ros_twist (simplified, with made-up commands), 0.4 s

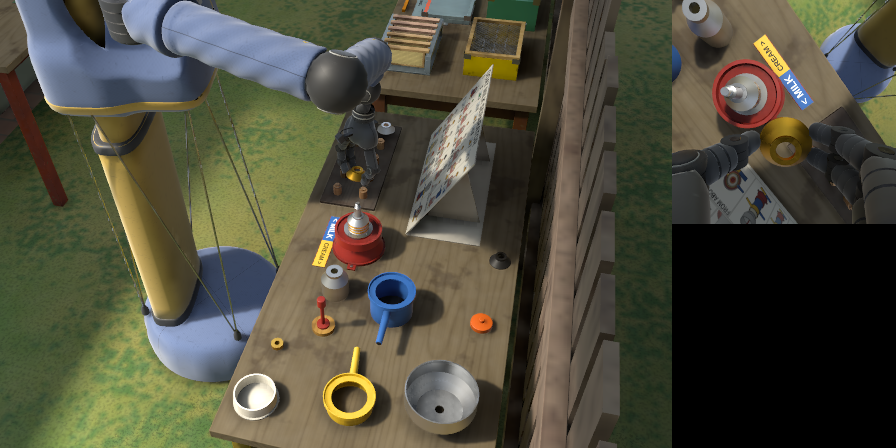R 567 -168 193, -10 -8 -99, -64 77 0, 51, tips 0 -37 176, 15 36 178, -15 37 178. Base. Camera 698 -1681 1507, -9 70 -71, 100 9 -4

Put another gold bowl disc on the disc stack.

twist: {linear: {x: 0.015, y: -0.190, z: -0.022}, angular: {x: -0.03, y: 0.06, z: 0.00}}
gripper: {position: 0.036}
thumb: {thumb_x: 0.000, thumb_y: 0.000, thumb_z: 0.000}
index: {index_x: 0.000, index_y: 0.000, index_z: 0.000}
middle: {middle_x: 0.000, middle_y: 0.000, middle_z: 0.000}
cmd_vel: {linear: {x: 0.000, y: 0.000}, angular: {z: 0.000}}
